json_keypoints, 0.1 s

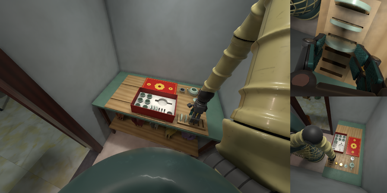R 418 -478 75, -15 9 -98, 83 -52 -18, 62. Base. Head -14 47. Camera 128 -20 733, 67 -17 -73, -25 -97 0
{"arm": {"points": [436.7, -489.4, 193.5, 384.4, -456.9, 82.7, 452.5, -499.6, 68.1]}, "base": [0.0, 0.0, 0.000], "head": [-0.249, 0.813]}

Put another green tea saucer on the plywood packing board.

{"arm": {"points": [435.7, -489.4, 184.1, 386.9, -459.2, 72.4, 448.4, -497.7, 59.5]}, "head": [-0.246, 0.813]}
